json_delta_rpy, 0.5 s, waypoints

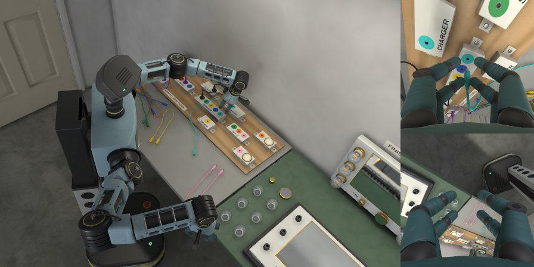R 310 -440 303, 5 13 -99, -92 40 0, 31, tips 19 -24 131, 19 24 131, -19 24 131, -19 -24 131. L 570 279 100, -20 14 -97, -58 -82 0, 19, tips 19 18 131, 19 -17 131, -19 -11 129, -19 12 129. Base. Camera 137 -934 1500, 16 60 -79, 98 -17 7

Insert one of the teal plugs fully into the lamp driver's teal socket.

{"right": {"position": {"x": -0.2, "y": -0.1, "z": 0.0}, "thumb": {"thumb_x": 0.0, "thumb_y": -0.1, "thumb_z": 0.0}, "index": {"index_x": 0.0, "index_y": 0.5, "index_z": -0.1}, "middle": {"middle_x": 0.0, "middle_y": 0.3, "middle_z": -0.5}, "ring": {"ring_x": 0.0, "ring_y": -0.1, "ring_z": -0.1}}, "left": {"position": {"x": -1.7, "y": -4.7, "z": -3.8}, "rotation": {"roll": 2.7, "pitch": 3.5, "yaw": -9.2}, "thumb": {"thumb_x": 0.0, "thumb_y": 0.0, "thumb_z": 0.8}, "index": {"index_x": 0.0, "index_y": 0.2, "index_z": 0.2}, "middle": {"middle_x": 0.0, "middle_y": 16.3, "middle_z": -7.7}, "ring": {"ring_x": 0.0, "ring_y": -16.6, "ring_z": -7.8}}, "base": {"forward": 0.1, "left": 0.0, "turn_left": 0.0}}
